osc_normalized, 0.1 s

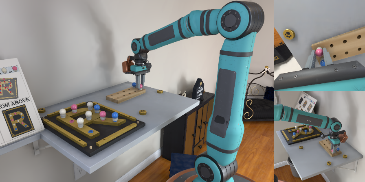R 551 -180 44, 0 0 -100, 26 97 0, 24. Camera -68 849 437, 50 -80 -33, -85 -53 1

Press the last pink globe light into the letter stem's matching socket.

[0.000, 0.002, 0.027, 0.000, 0.000, 0.000, 1.00]
